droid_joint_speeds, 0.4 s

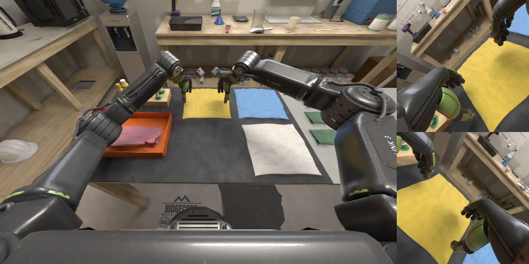R joints 88 30 -88 77 -114 60 -139, 642 -121 89, 0 3 -100, 98 20 0, 67, tips 15 6 124, 21 87 126, 4 87 125, -13 88 122, -27 90 109. L joints 70 15 -55 72 41 -77 32, 646 57 88, 1 -1 -100, -97 22 -1, 66, tips 15 -6 124, 21 -87 126, 4 -88 126, -12 -88 122, -28 -90 109. Torso joints 353. Base. Head 0 52. Camera 99 -1 494, 61 0 -79, 0 -100 0

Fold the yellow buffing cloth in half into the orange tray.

[-0.19, -0.24, -0.01, -0.63, 0.06, -0.30, -0.33, 0.31, 0.000, 0.000, 0.000, 0.000, 0.000, 0.000, 0.000, 0.000, 0.000, 0.000, 0.000, 0.000, 0.000, 0.000, 0.000, 0.00, -0.29, -0.03, -0.73, -0.05, 0.44, -0.25, 0.31, 0.000, 0.000, 0.000, 0.000, 0.000, 0.000, 0.000, 0.000, 0.000, 0.000, 0.000, 0.000, 0.000, 0.000, 0.000, 0.000, 0.000, 0.000, 0.000, 0.00, 0.00]
